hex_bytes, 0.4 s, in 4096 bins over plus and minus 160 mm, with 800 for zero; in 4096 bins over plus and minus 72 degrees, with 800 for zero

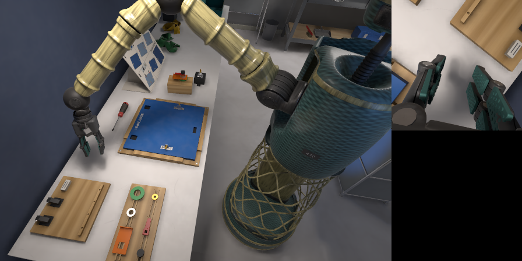R -389 756 510, 6 95 -29, -98 0 -22, 46. Base. Camera 873, 4 77 64, 100 -5 0

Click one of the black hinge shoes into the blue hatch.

7D282682380380380096A8038017FE
